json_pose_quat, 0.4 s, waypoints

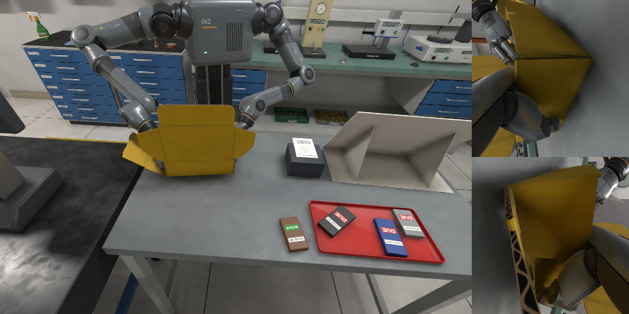R 487 -294 39, 76 -6 -65, 8 100 0, 38, tips 17 20 123, 26 74 125, 6 74 124, -15 74 121. L 504 -67 30, 70 -9 -71, 13 99 0, 5, tips 16 -40 122, 25 -61 123, 6 -62 124, -14 -63 121. Base. Camera 1089 -254 584, -71 24 -66, 30 95 3
{"right": {"position": [0.487, -0.294, 0.039], "rotation": [0.419, 0.037, 0.907, -0.016], "gripper": 0.038, "thumb": [0.017, 0.020, 0.123], "index": [0.026, 0.074, 0.125], "middle": [0.006, 0.074, 0.124], "ring": [-0.015, 0.074, 0.121]}, "left": {"position": [0.504, -0.067, 0.030], "rotation": [0.382, 0.059, 0.922, -0.027], "gripper": 0.005, "thumb": [0.016, -0.040, 0.122], "index": [0.025, -0.061, 0.123], "middle": [0.006, -0.062, 0.124], "ring": [-0.014, -0.063, 0.121]}, "base": [0.000, 0.000, 0.000]}

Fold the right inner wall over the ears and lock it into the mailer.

{"right": {"position": [0.462, -0.294, 0.068], "rotation": [0.329, 0.056, 0.941, -0.054], "thumb": [0.017, 0.019, 0.124], "middle": [0.006, 0.074, 0.125]}, "left": {"position": [0.507, -0.062, 0.023], "rotation": [0.397, 0.060, 0.915, -0.027], "gripper": 0.000, "thumb": [0.020, -0.067, 0.108], "index": [0.024, -0.046, 0.117], "middle": [0.006, -0.053, 0.120], "ring": [-0.014, -0.059, 0.120]}}
